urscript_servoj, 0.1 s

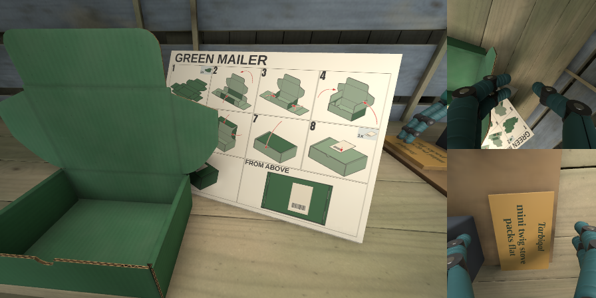R joints 38 79 -33 49 88 -81 -89, 393 -687 850, 0 1 -100, 43 90 1, 126, tips 0 -81 142, 12 81 143, -12 81 142. L joints 75 52 -34 86 74 -91 -140, 598 193 1067, 36 -24 -90, 93 0 37, 30, tips 0 24 146, 12 -23 146, -12 -23 147. Torso joints 480. Base. Head -20 30. Camera 193 -31 1059, 81 -30 -50, -34 -94 0
servoj([0.6646, 1.3808, -0.5706, 0.8565, 1.5291, -1.4212, -1.5553]) # right
rq_move(0) # right
set_thumb([0.000, -0.081, 0.142]) # right
set_index([0.012, 0.081, 0.143]) # right
set_middle([-0.012, 0.081, 0.142]) # right
servoj([1.3064, 0.9019, -0.5948, 1.5082, 1.2866, -1.5950, -2.4489]) # left
rq_move(194) # left
set_thumb([0.000, 0.024, 0.146]) # left
set_index([0.012, -0.023, 0.146]) # left
set_middle([-0.012, -0.023, 0.147]) # left
set_torso([0.480])
set_base([0.000, 0.000, 0.0000])
set_head([-0.3492, 0.5258])

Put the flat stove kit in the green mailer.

servoj([0.6624, 1.3821, -0.5718, 0.8603, 1.5256, -1.4171, -1.5524]) # right
set_thumb([0.000, -0.082, 0.141]) # right
set_index([0.012, 0.081, 0.142]) # right
set_index([0.012, -0.023, 0.147]) # left
set_base([0.000, 0.000, -0.0001])
